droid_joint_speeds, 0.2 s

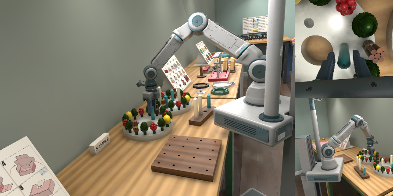R joints -21 48 29 94 -34 42 40, 496 368 92, 7 4 -100, 43 -90 0, 33. Torso joints 613. Base. Camera -548 968 559, 83 -46 -31, -52 -85 -12

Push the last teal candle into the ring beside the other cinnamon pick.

[0.05, -0.15, 0.08, -0.01, 0.10, 0.16, -0.08, 0.70, 0.001, 0.000, 0.000, 0.00]
